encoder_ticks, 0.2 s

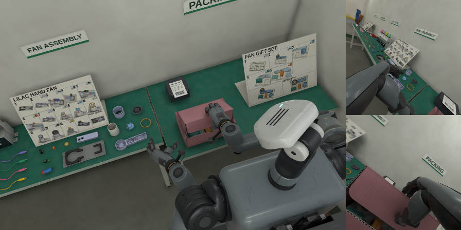R joints 41 38 -82 105 -24 -73 100, 552 -3 915, 49 2 -87, 87 3 50, 47, tips 17 16 124, 27 79 125, 6 80 125, -15 78 121. L joints -30 31 -24 124 -54 -45 153, 465 252 953, 83 -34 -44, -39 -92 -1, 96, tips 17 13 122, 29 -106 123, 6 -107 125, -18 -107 121. Torso joints 722. Base. Camera -144 267 2004, 58 -7 -81, -26 -96 -10
2509,2475,1114,3245,1773,1214,3190,47,17,16,124,27,79,125,6,80,125,-15,78,121,1703,2404,1769,3458,1431,1535,3787,96,17,13,122,29,-106,123,6,-107,125,-18,-107,121,722,0,0,2048

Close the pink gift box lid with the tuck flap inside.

2500,2471,1105,3230,1738,1216,3211,32,17,21,123,27,75,124,6,77,124,-16,77,121,1702,2404,1769,3458,1430,1535,3787,96,17,13,122,29,-105,124,6,-107,125,-18,-106,121,722,0,0,2048
